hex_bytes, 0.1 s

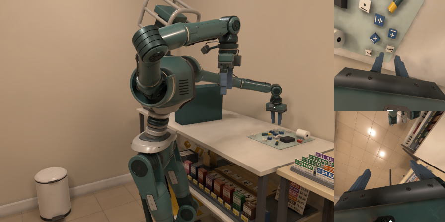R 205 164 962, 0 100 0, 36 0 93, 110. L 665 498 1650, 13 99 9, -62 1 78, 30. Base. Camera 562, 0 24 97, 100 2 0

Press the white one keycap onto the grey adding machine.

800800800800800800000800800800800800800B9A800800800
